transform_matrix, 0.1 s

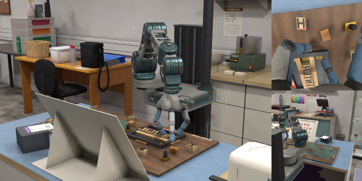R 506 365 82, 0 0 -100, 63 -78 0, 40, tips 0 -30 157, 124 0 138, 0 30 158, -124 0 138. Base. Camera 1594 1189 585, -71 -66 -24, -68 73 -1
matrix: 0.778 0.628 0.001 0.506 0.628 -0.778 0.001 0.365 0.001 0.000 -1.000 0.082; gripper: 0.040; thumb: 0.000 -0.030 0.157; index: 0.124 0.000 0.138; middle: 0.000 0.030 0.158; ring: -0.124 0.000 0.138
base: 0.000 0.000 0.000

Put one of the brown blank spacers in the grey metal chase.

matrix: 0.950 0.313 0.001 0.526 0.313 -0.950 -0.001 0.396 0.001 0.001 -1.000 0.082; thumb: 0.000 -0.029 0.157; middle: 0.000 0.029 0.158; ring: -0.123 0.000 0.139
